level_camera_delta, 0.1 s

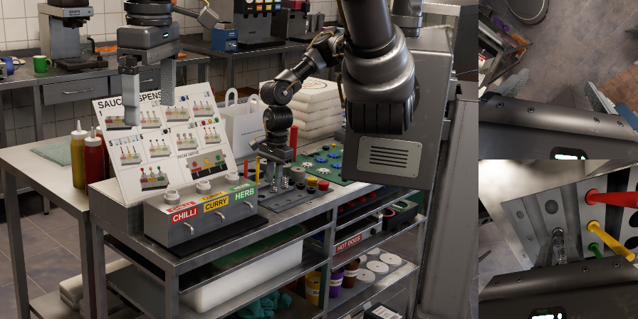R 136 695 1712, -1 100 0, -69 0 72, 22. L -123 223 825, 0 100 0, -30 0 -95, 110. Base. Camera 746, 1 34 94, 100 -3 0

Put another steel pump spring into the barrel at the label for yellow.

R500471500500500500497 L500500500500500500500 B500500500
